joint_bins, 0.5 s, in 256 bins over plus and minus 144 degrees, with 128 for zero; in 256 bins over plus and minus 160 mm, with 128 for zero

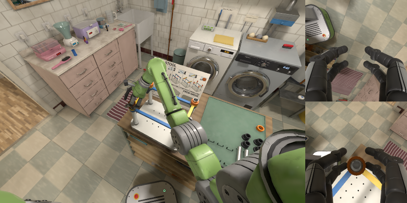R joints -12 1 79 33 82 -129 67, 536 46 263, -2 57 -82, 100 4 0, 37, tips 19 -26 146, 18 27 146, -18 27 146, -18 -27 147. L joints 78 -25 88 46 52 -138 -130, 163 585 161, 0 0 -100, 26 97 0, 34, tips 18 25 146, 18 -25 146, -18 -25 147, -18 25 147. Torso joints 805. Base. Head -9 52. Camera 107 -10 805, 61 -10 -79, -17 -99 0

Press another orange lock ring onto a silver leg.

128 127 127 129 127 129 127 95 128 124 128 128 132 128 128 134 128 128 122 127 128 128 128 128 128 128 128 70 128 128 128 128 128 128 128 128 128 128 128 128 128 128 128 128 128 128
